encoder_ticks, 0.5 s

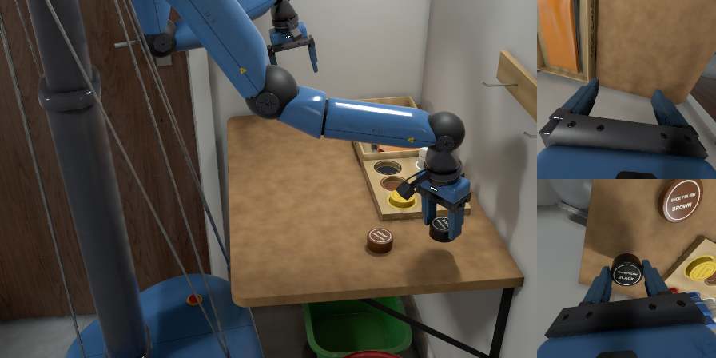R joints 21 25 59 5 -78 -46, 575 -380 75, 13 5 -99, -41 91 -1, 54. L joints 5 -4 115 3 -101 77, 437 235 174, 17 -3 -98, -97 15 -18, 93. Torso joints 778. Base. Camera 32 -1314 862, 17 82 -54, 97 -22 -4
2281,2332,2716,2108,1164,1528,54,2102,1998,3356,2078,902,2923,93,778,0,0,2048

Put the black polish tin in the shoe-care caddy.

2141,2285,2805,2112,1115,1502,44,2102,1997,3357,2078,903,2923,93,778,0,0,2048
